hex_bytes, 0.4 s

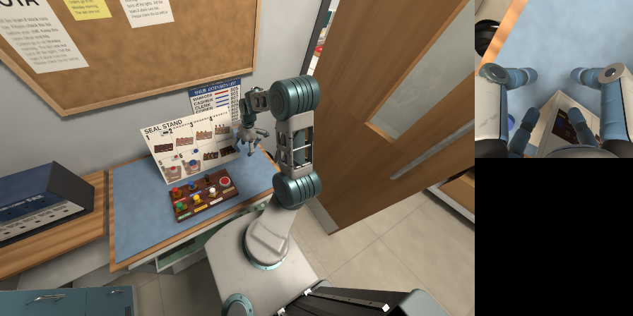R 49 649 574, 0 100 -1, -94 0 -34, 69, tips 0 -44 158, 44 0 158, 0 44 157, -44 0 158. Base. Head -26 52. Camera 750, 0 79 61, 100 0 0

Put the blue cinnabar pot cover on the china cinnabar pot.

4BA51A8477EE7FA94191A800800800800800800800800800800800800800800800800800
